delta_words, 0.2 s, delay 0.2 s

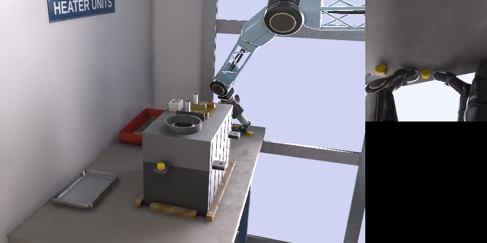R 256 643 1643, 31 86 40, -73 -6 69, 32, tips 0 -29 158, 30 124 158, 0 26 160, -30 125 157. Base. Camera 651, 1 35 94, 100 -2 0

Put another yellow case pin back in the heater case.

R down 2 tipnear 1 tipright 1 close 13t500507500i500501499m500492500r500499500 B500500500
